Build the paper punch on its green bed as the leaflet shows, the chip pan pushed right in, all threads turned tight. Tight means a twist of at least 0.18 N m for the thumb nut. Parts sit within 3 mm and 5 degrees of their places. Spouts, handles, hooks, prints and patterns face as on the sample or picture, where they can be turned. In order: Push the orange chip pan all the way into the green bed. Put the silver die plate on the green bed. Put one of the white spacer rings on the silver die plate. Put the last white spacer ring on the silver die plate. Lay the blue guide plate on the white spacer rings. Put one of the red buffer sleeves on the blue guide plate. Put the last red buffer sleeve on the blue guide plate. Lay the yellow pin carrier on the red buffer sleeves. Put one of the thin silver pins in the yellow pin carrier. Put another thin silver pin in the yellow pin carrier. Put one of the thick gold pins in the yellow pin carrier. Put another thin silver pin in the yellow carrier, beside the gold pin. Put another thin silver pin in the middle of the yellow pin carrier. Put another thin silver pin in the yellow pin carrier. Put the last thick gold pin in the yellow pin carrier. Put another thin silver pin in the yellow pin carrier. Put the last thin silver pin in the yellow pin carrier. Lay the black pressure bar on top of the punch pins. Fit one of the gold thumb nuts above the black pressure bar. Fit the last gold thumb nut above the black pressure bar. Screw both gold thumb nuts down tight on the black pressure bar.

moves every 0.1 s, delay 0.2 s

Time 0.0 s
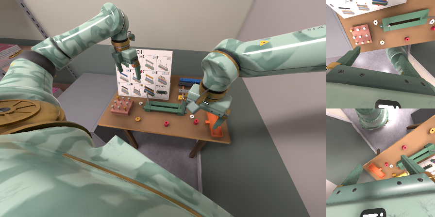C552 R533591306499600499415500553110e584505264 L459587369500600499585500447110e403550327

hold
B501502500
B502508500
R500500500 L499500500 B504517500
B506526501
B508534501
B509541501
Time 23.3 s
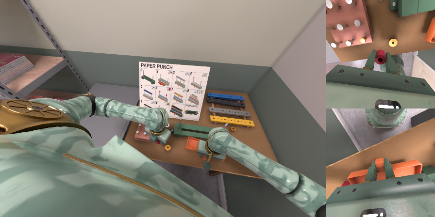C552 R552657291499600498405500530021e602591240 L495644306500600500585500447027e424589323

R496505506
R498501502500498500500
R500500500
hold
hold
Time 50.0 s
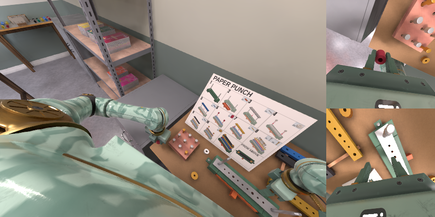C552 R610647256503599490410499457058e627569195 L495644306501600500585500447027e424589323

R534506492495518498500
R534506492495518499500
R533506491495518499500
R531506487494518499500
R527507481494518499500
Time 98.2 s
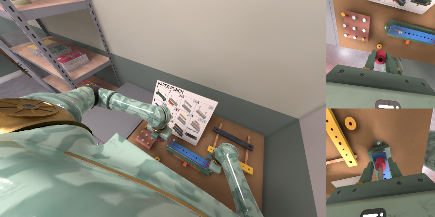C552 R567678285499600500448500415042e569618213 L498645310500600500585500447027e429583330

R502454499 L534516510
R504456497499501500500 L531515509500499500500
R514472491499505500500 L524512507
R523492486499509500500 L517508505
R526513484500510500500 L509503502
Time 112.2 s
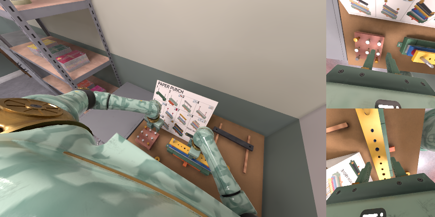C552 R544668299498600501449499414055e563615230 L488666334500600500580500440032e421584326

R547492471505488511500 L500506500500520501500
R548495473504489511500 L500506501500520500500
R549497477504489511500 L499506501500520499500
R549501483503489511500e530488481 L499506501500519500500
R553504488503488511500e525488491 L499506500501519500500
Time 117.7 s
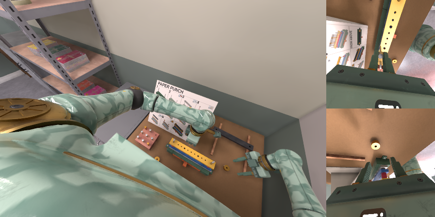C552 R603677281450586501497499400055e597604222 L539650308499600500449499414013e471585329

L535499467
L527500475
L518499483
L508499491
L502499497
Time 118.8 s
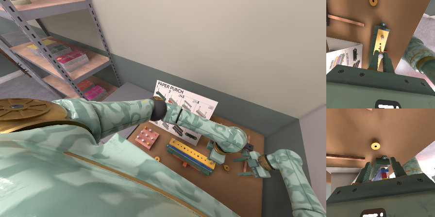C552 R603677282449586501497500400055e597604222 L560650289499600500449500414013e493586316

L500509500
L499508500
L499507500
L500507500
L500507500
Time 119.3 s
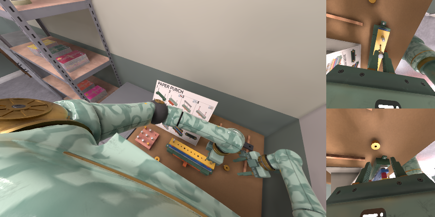C552 R603677282449586501497500400055e597604222 L560655289497600499449497414013e494588313

hold
L499501500
hold
hold
L500508499
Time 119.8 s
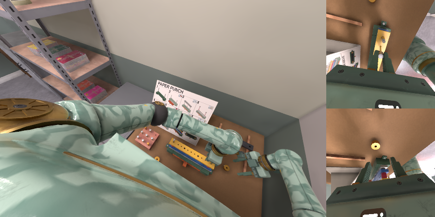C552 R603677282449586501497500400055e597604222 L560658290497600499449497414013e494589312

L500517499
L499522499501501500500
L499521500
L500516499
L500511500
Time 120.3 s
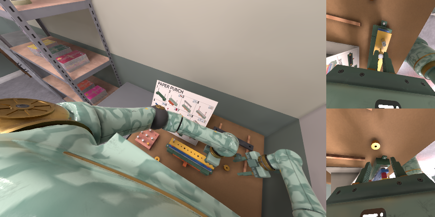C552 R603677282450586501497500400055e597604222 L560665289497600499448498415013e494591309

L500509500
L499509500
hold
L499501500
hold
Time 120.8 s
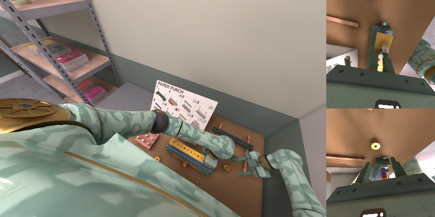C552 R603677282450586501497500400055e597605222 L560671289497600499448498415013e495594306

hold
L500500500
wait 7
L500500500500500500516
hold
hold
hold
hold
hold
hold
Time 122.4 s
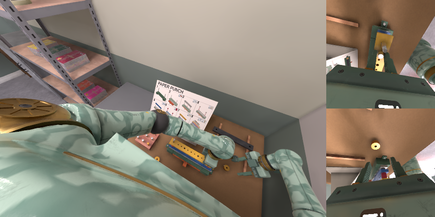C552 R603677282450586501497500400055e597604222 L560671289497600500448498415030e495594306

hold
L497489500
L491479502
L476478507500500500503
L460485510
L450490512
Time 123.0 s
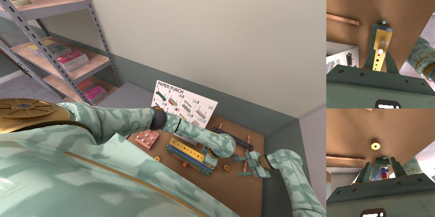C552 R603677282449586501497500400055e597605222 L558666290497600500448498415030e493593309

L446493513499500500500
L445496513
L447497513
L447499516500500500500
L447502519
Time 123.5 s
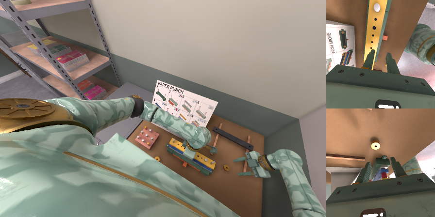C552 R603677281449586501497500400055e597604222 L532661296498600499448498415032e470592324

L450507522
L451511525
L455514527
L458517529500500500500
L460520530
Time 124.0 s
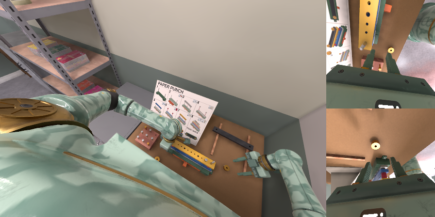C552 R603677281449586501497500400055e597604222 L508663306499600499448499415032e443588329

L461521531
L462521531
L466522529
L478523518500500499500
L491524507
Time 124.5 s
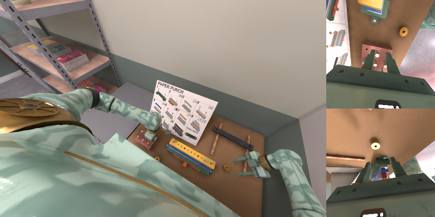C552 R603677281449586501497500400055e597604222 L487674322499600499448498415032e425584328

L498523501
L500518500
L500510500
L500503500
hold
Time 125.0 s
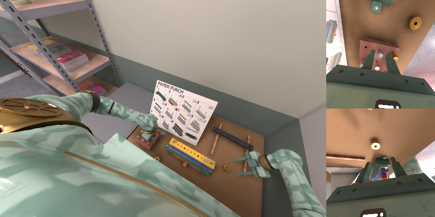C552 R603677282450586501497500400055e597604222 L481686327499600499448498415032e424587325

hold
L500499499500499500476
hold
L500500500
hold
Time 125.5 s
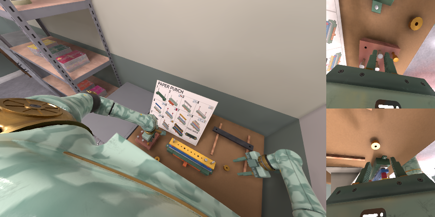C552 R603677281450586501497500400055e597604222 L481686327500600499448499414014e424587325

hold
L500500499500500500494
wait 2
L500488499
L500474499
L501459498
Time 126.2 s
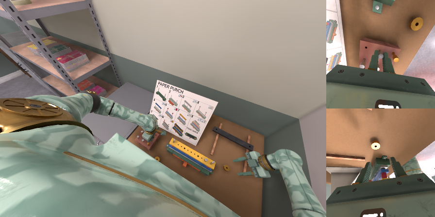C552 R603677281450586501497499400055e597604222 L481686327500600499448499414013e424587325

L505452496
L516454488
L528462479
L538472472500501501500
L542480468e539509510
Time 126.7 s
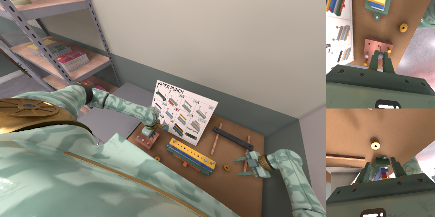C552 R603677282450586501497500400055e598604222 L486665323500600499448499414013e420579328

L543483466
L544483467
L546485469
L547487472
L550490476
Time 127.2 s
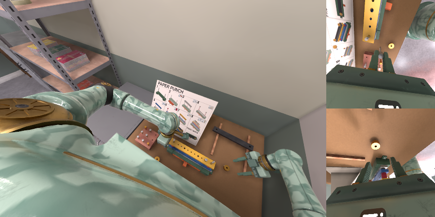C552 R603677281450586501497499400055e597605222 L508654307499600499448499415013e440583332

L552492479
L553495483500500499500
L553497486
L552498489
L549499490
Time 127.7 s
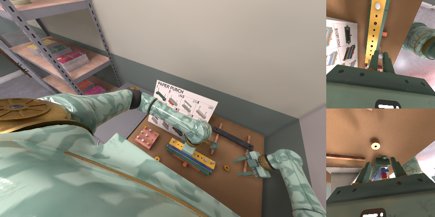C552 R603677281450586501497499400055e597604222 L532651296499600499448499415013e469586329

L540499493
L527499496
L513500499
L503500500
hold
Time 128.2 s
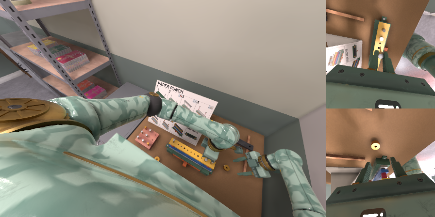C552 R603677282450586501497500400055e597604222 L555650292499600499448499415013e489585320

hold
hold
L500505500499500500500
L499510501498500500500
L499511501
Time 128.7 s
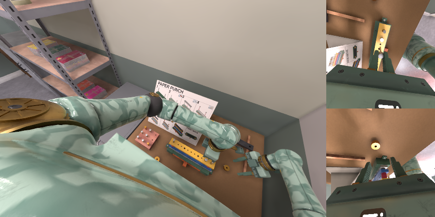C552 R603677282449586501497500400055e597604222 L556650292500600499448499415013e489585320

L499509500
L500508499
L500507500
L500507500
L500507500
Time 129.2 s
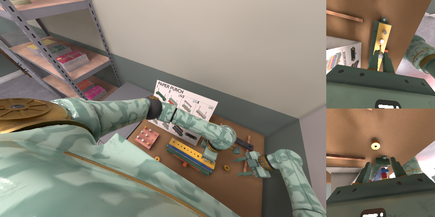C552 R603677282450586501497500400055e597604222 L556656292499600498448498415013e489588318

hold
L499501500
hold
hold
hold
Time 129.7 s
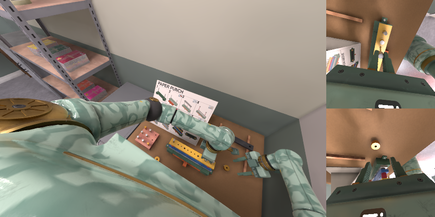C552 R603677281449586501497500400055e597604222 L556658292500600498448498415013e489589317

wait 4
L498508500500499500500
L498517500
L499522500
L499522500500500500500
L499518500
L499512499
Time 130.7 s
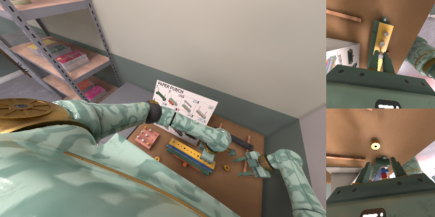C552 R603677282450586501497500400055e597604222 L555664292500600497448497414013e488591315

L499509500
L499508500
L499505500
hold
hold
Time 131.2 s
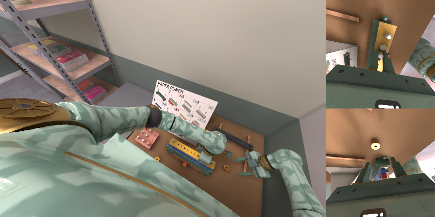C552 R603677282449586501497500400055e597604222 L555670292500600497449497414013e488594312

L499501500500500500516
hold
hold
hold
hold
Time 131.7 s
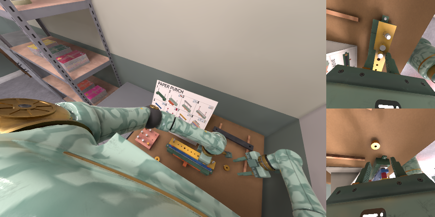C552 R603677282450586501497500400055e597604222 L555671292500600497448498414029e488594312

hold
L498490501
L492480501500500500503
L476479503
L459485506
L449491508
L446494509
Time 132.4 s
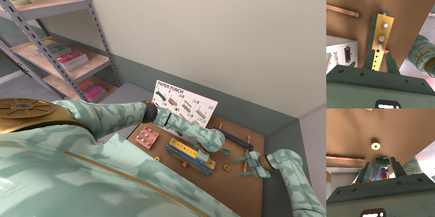C552 R603677281449586501497500400055e597604222 L551665293501600497448498414032e483592317

L446496509500500501500
L445497509
L445497509
L446497509501500501500
L445497509
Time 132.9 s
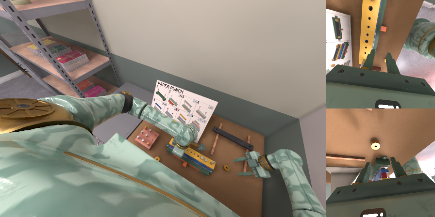C552 R603677281449586501497500400055e597604222 L523662297501600498448498414032e459590328

L446499509
L447504513
L451510517
L457519522
L464528527501500501500
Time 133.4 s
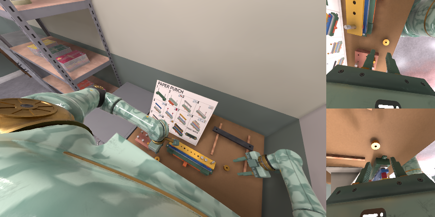C552 R603677282449586501497500400055e597604222 L493662304500600498448499414032e431584330

L470533528
L475533526
L485531517
L493528508
L499523501
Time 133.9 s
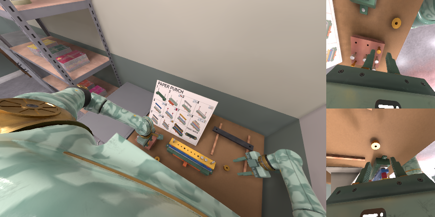C552 R603677281450586501497500400055e597604222 L477675316499600499448498414032e418581326

L500518499
L500510500
L500503500
hold
hold
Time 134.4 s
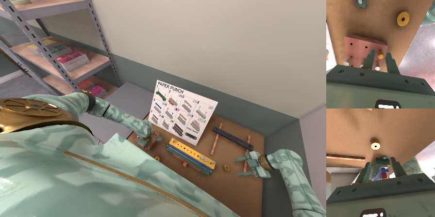C552 R603677281450586501497500400055e597605222 L475687318499600499448499414032e420585324

hold
hold
L501499499
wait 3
L500500500500501500476
hold
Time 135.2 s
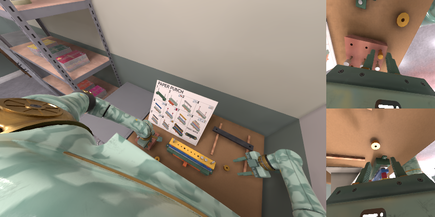C552 R603677281450586501497500400055e597604222 L476686317499600499448499414032e420585324

L499500500500500500500
hold
hold
hold
L500488499
L500475499
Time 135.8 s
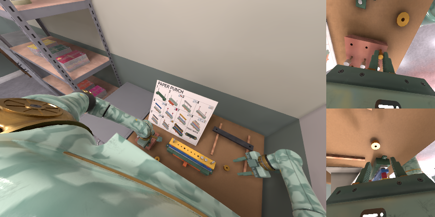C552 R603677281450586501497500400055e597604222 L476686318499600499448499415013e420585324

L502461499
L505454499
L517455495
L530461491
L541471487
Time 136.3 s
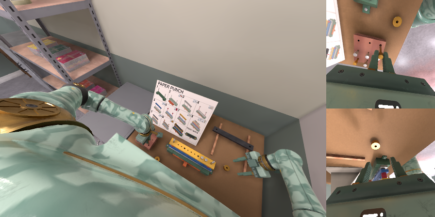C552 R603677281450586501497500400055e597604222 L477669317499600499448499415013e416579326

L547478485500500500500
L549483485
L550484485
L549486484
L550487484
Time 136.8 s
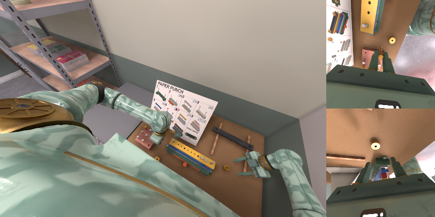C552 R603677281450586501497499400055e597604222 L497657311499600499448499415013e431581332

L551489484
L552491484
L551495484
L551496484501500499500
L549498484
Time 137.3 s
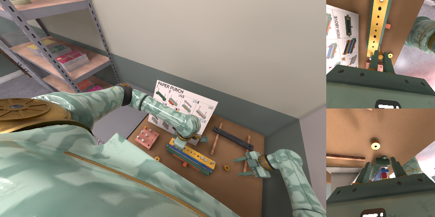C552 R603677281450586501497499400055e597604222 L527651302499600499448499415013e459584332

L546499485
L535499489
L524499492
L511500496
L503500499
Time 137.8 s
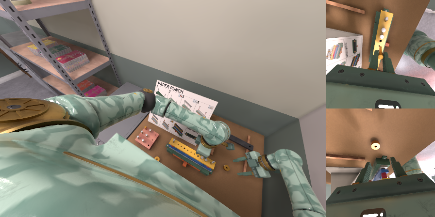C552 R603677282450586501497500400055e597604222 L549650295499600500448500415013e483584324

hold
hold
hold
L500505500500500499500
L500510500500500498500
L499511500
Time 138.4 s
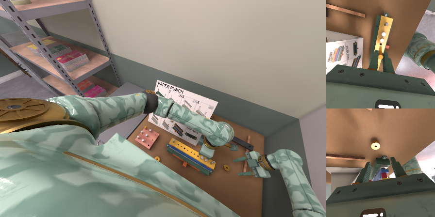C552 R603677281450586501497500400055e597604222 L551650295500600500448500415013e486584323

L499509500
L500508500
L500507500
L500507500
L500507500
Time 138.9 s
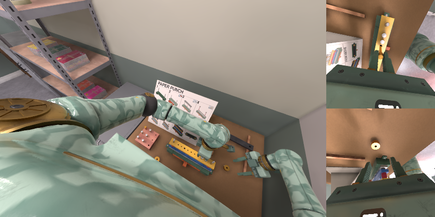C552 R603677281450586501497500400055e597604222 L551655295501600500448501415013e484587321

hold
L500501500
hold
hold
L500508500
L500517500
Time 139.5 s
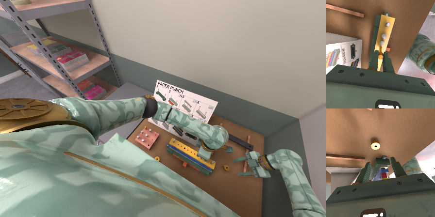C552 R603677282450586501497500400055e597604222 L551658295501600500448501415013e484589320

L500522499
L500521499
L500516500
L499511500
L499509500
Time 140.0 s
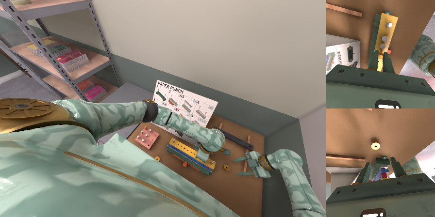C552 R603677281450586501497500400055e597604222 L551666295501600500448501415013e485592317

L500508499
hold
L500501500
hold
hold
